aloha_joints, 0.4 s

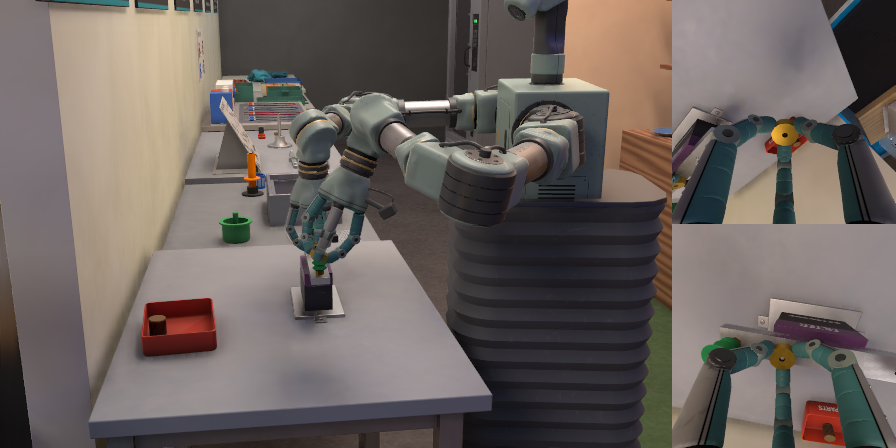R joints 89 0 -89 80 -134 118 141, 493 61 117, 2 -10 -99, 19 98 -9, 24, tips 0 -21 147, 16 10 146, -19 9 145. L joints 83 68 -71 132 -148 120 107, 448 345 190, 39 12 -91, 1 99 14, 24, tips 0 20 146, 17 -9 146, -18 -10 146. Torso joints 386. Base. Camera 311 1575 579, 9 -96 -27, -100 -9 -1
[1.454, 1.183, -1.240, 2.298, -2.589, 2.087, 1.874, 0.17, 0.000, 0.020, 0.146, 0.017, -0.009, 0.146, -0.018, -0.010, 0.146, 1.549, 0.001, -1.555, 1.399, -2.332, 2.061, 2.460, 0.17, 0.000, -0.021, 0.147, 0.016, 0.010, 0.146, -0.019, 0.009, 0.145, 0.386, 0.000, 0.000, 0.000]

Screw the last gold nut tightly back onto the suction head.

[1.455, 1.183, -1.240, 2.299, -2.589, 2.088, 1.874, 0.06, 0.001, 0.006, 0.139, 0.003, 0.004, 0.138, -0.008, -0.002, 0.141, 1.557, -0.002, -1.562, 1.395, -2.324, 2.062, 2.469, 0.23, 0.000, -0.025, 0.147, 0.020, 0.013, 0.146, -0.023, 0.012, 0.145, 0.386, 0.000, 0.000, 0.000]
